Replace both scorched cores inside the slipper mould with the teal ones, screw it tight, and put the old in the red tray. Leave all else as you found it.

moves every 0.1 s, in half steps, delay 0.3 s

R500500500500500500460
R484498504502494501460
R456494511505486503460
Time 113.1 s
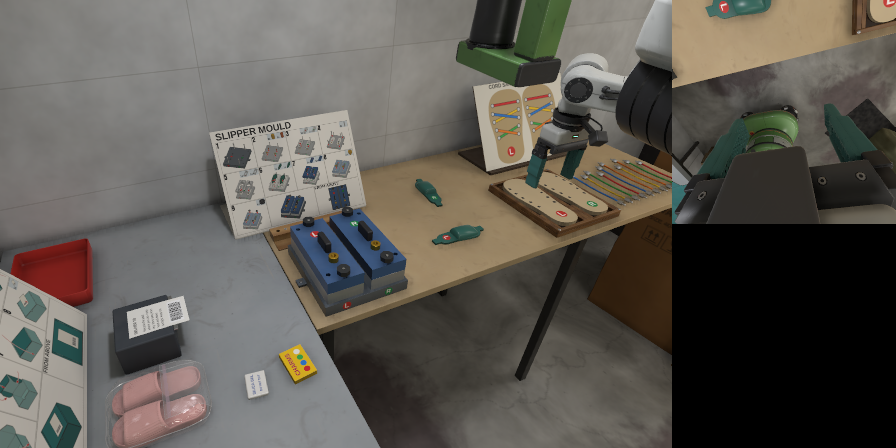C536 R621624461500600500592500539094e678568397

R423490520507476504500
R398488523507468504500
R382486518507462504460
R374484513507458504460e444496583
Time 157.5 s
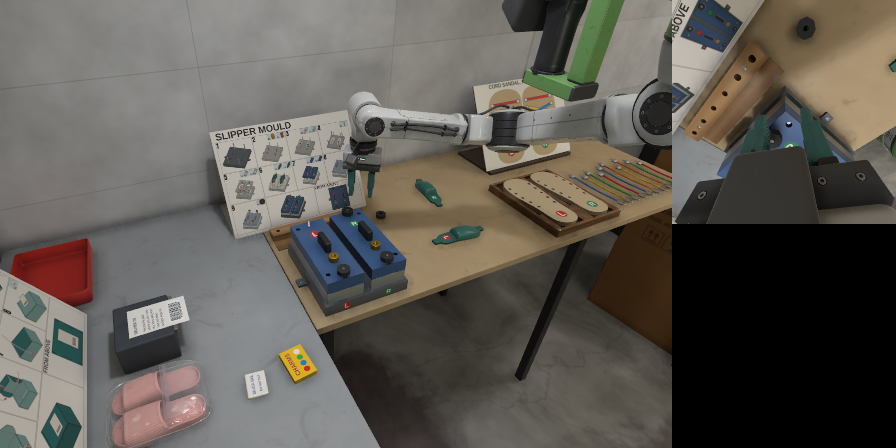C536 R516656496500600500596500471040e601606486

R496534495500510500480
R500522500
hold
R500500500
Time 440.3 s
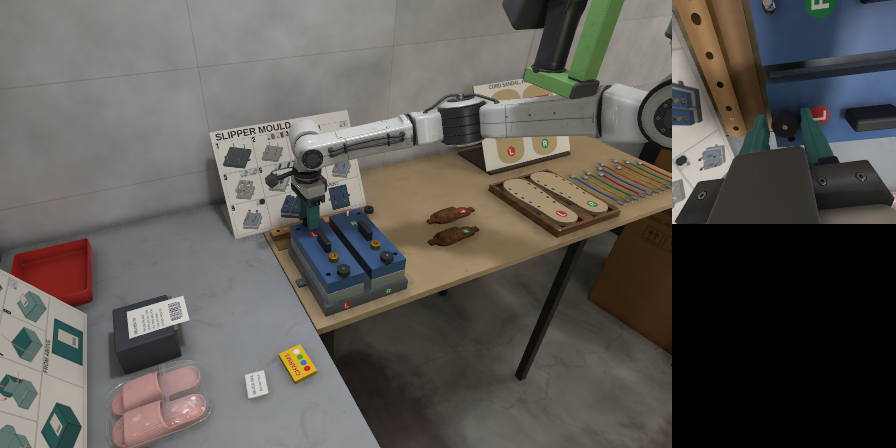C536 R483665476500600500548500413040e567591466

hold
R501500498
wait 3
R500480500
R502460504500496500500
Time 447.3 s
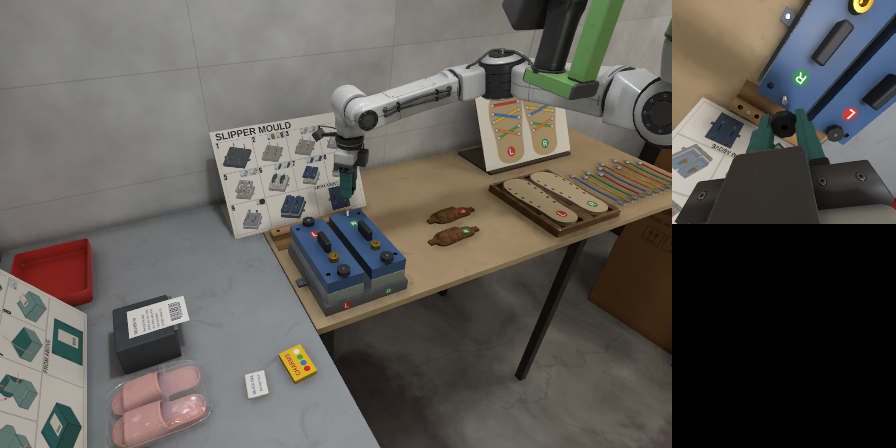C536 R509651487501600500475500403029e592575492

hold
hold
hold
hold
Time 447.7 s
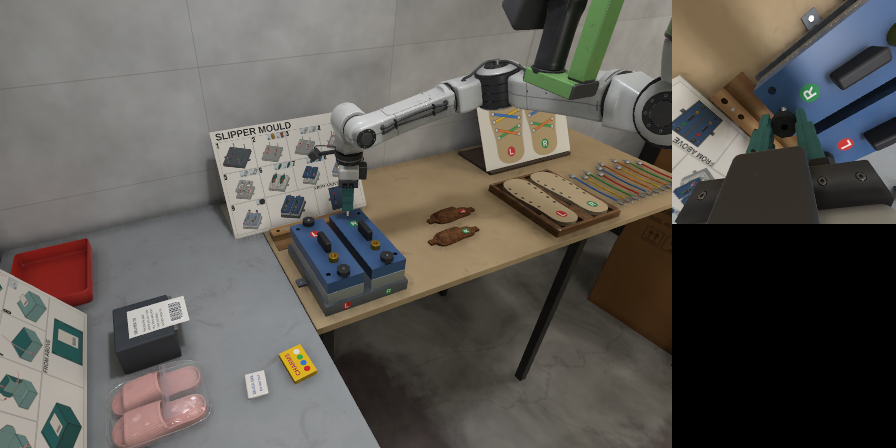C536 R508659487501600500498500400029e592579491

R500502500
R500504500
R500508500
R500508500
R500510500
R500510500
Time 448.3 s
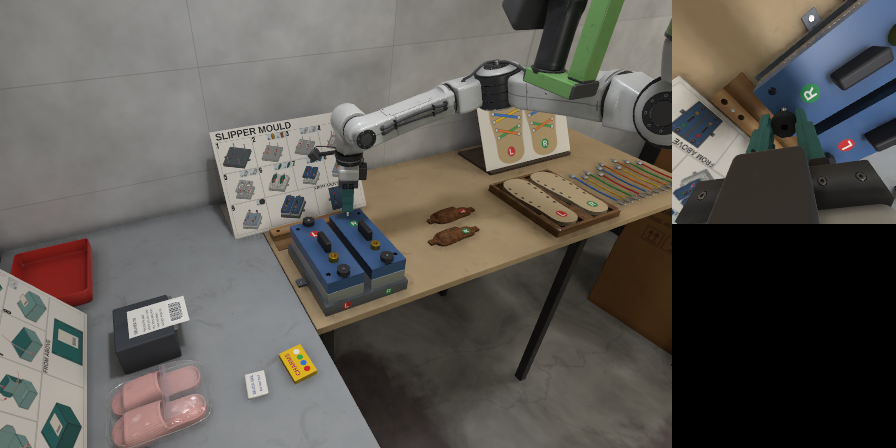C536 R508660487501600500498500400029e592580491

R501510498
R501510498
R500510500
R500508500
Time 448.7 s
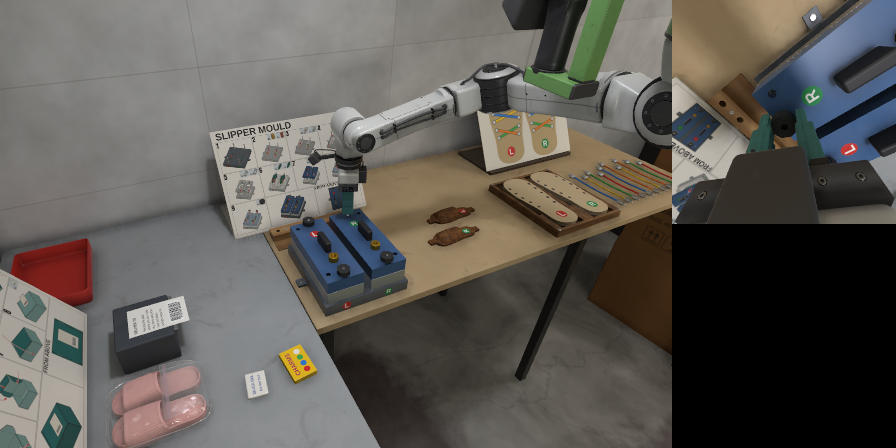C536 R508662487501600500498500400029e591581491

hold
R500498500
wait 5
R500500500502548501500
R500502500502598501500
R500502500502618501500e505514499
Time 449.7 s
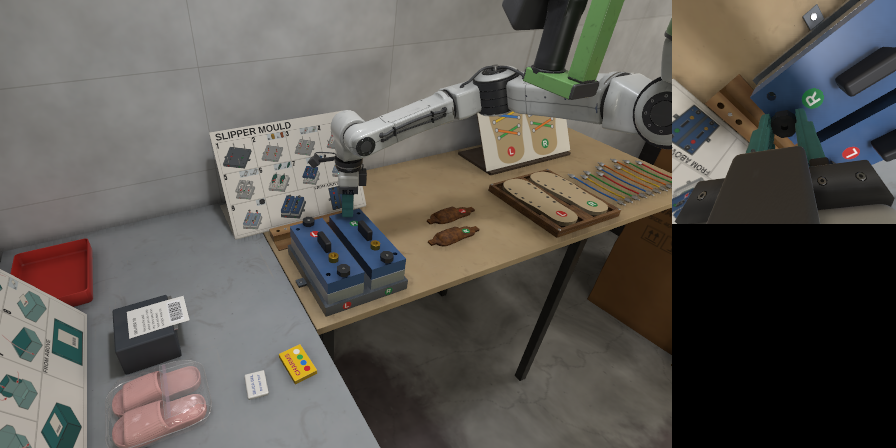C536 R509664487501600500498500400029e591582490

R500502500502620501500
R500502500500620500500e504514498
R500502500500622500500
R500502500500622500500
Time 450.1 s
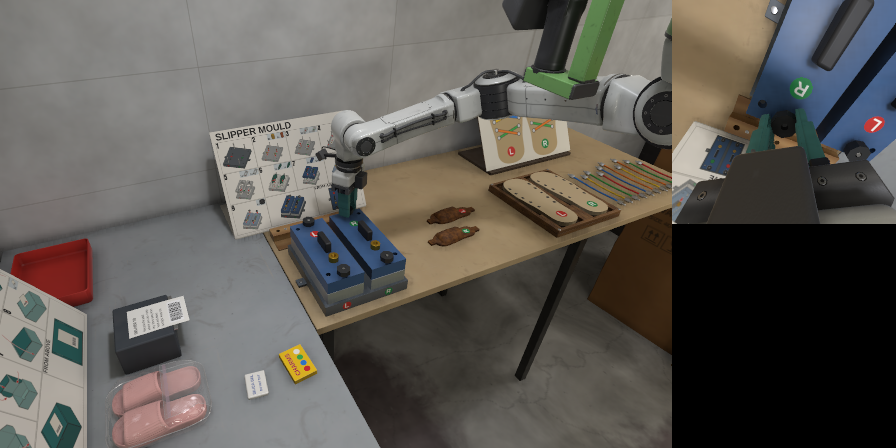C536 R509664487500600500444500417029e592585490

R500502500500620500500e502518497
R500502500501620498500
R500502500501620498500
R500502500500620500500e504522493
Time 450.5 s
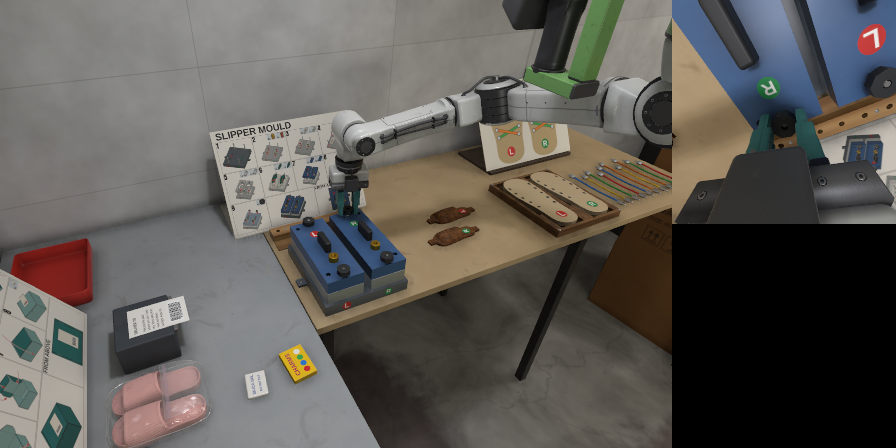C536 R508664487500600500400500493029e593589489

R500502500500620500500
R500502500500620500500e501522491
R500502500500620500500
R500502500500620500500e502524489
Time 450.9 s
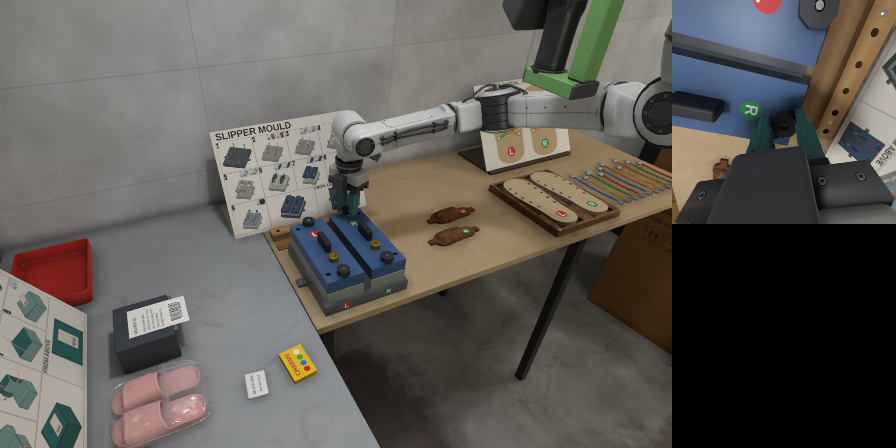C536 R508664487500600500432500573029e594593488

R500502500500620500500
R500502500500620500500
R500502500500622500500e501528487
R500502500500622500500
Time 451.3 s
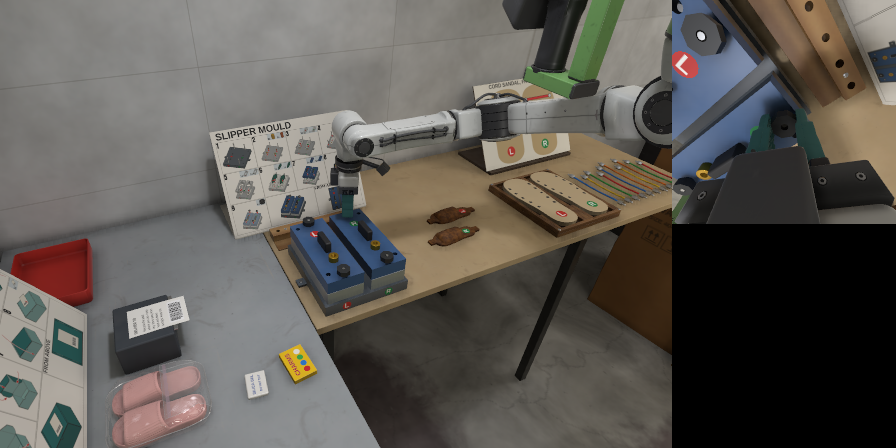C536 R508664487500600500515500599029e594598486

R500502500500620500500e500526484
R501502498500620500500
R500502500500620500500e500528481
R500502500500620500500
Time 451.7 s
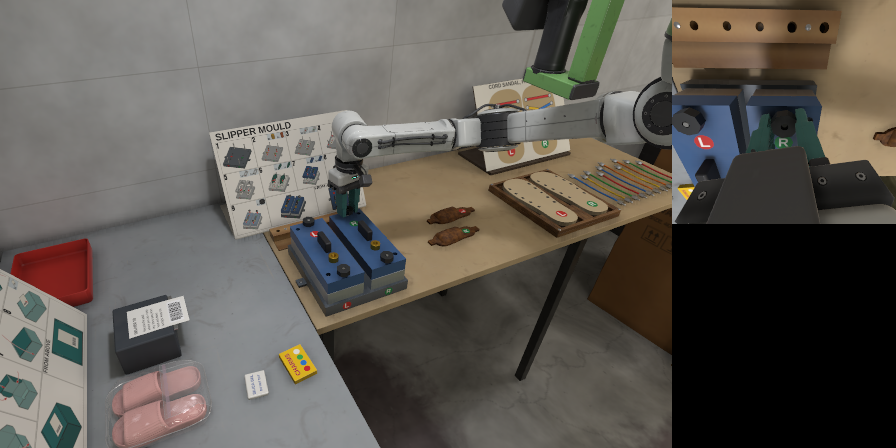C536 R508664487500600500587500550029e594604483

R500502500500616500510
R500500500500594500509e499520483
R500500500500566500500
R501500498500534500500
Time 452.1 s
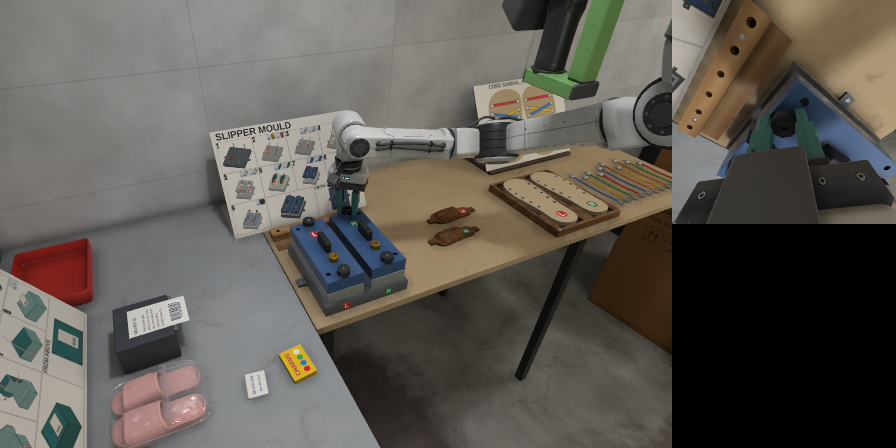C536 R508664487500600500593500464029e594610479

hold
R500498500
hold
hold
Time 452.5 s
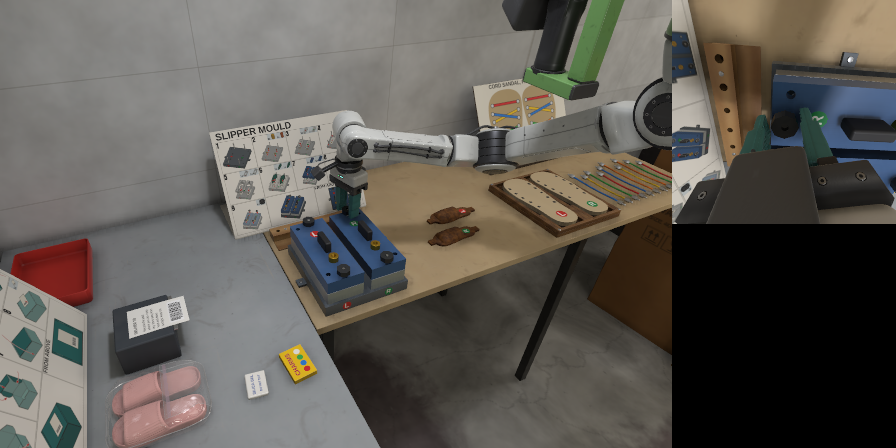C536 R509664487500600500563500422038e593613476

hold
R500498500500454500500
R500498500500406500500e508478518
R500498500499388502500
R500500500500388500500e506472522
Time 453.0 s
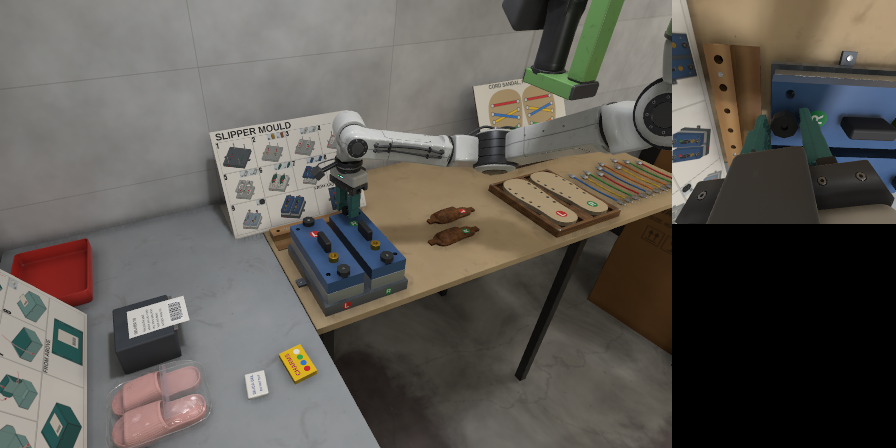C536 R508664487500600500566500425038e593613476

R500500500500388500500
R500498500500386500500e502470520
R503498499500386500500
R502498501500388500500
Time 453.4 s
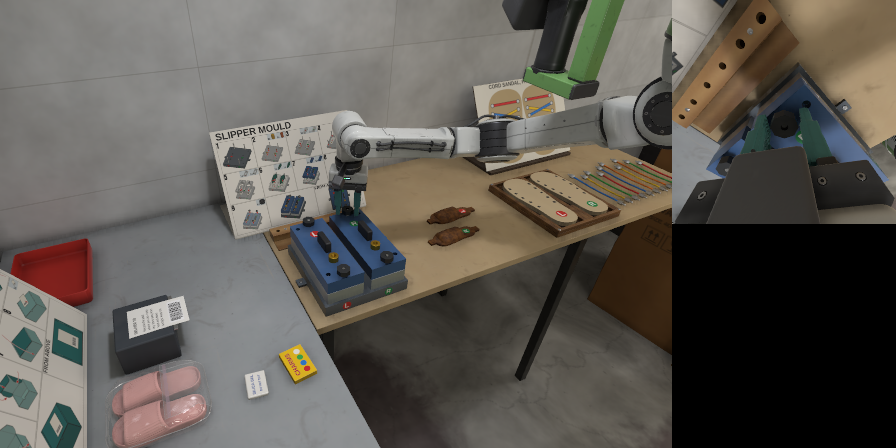C536 R508664487500600500600500497038e594608480

R500500500498388499500e498472515
R500500500498386499500
R500498500500386500500
R499498497500388500500e498474511
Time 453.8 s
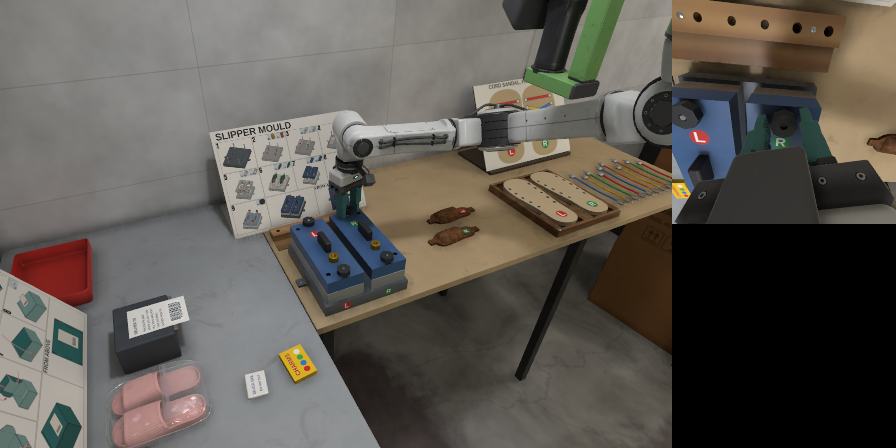C536 R509664487500600500568500573038e595603484

R501500498500388500500
R500498500500386500500e497472510
R500498500500386500500
R500498500500388500500
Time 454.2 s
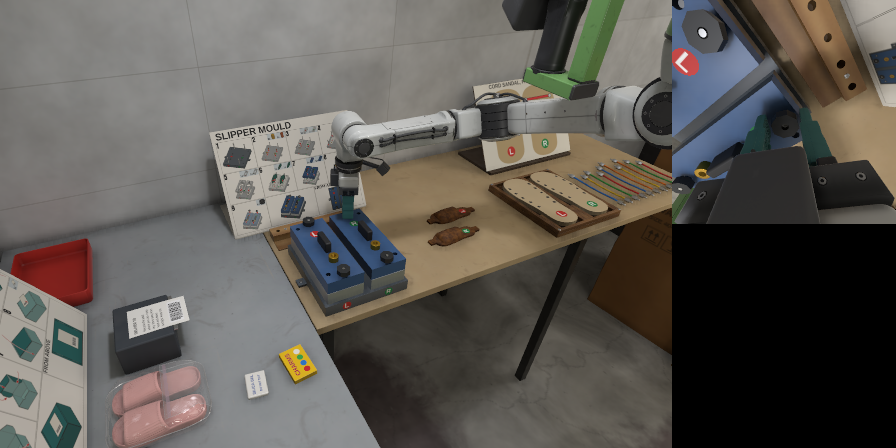C536 R509664487500600500491500600038e594597487

R502500501500388500500e496480507
R500498500500386500500
R500498500500386500500
R498500499500388500500e495480504
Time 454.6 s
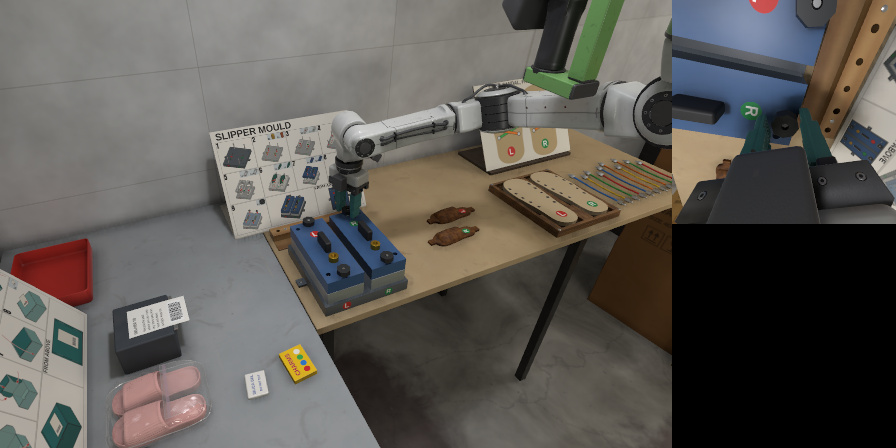C536 R509664487500600500420500559038e594592488

R500500500500388500500
R500498500500386500500
R501498498500386500500e498482503
R501498498500388500500
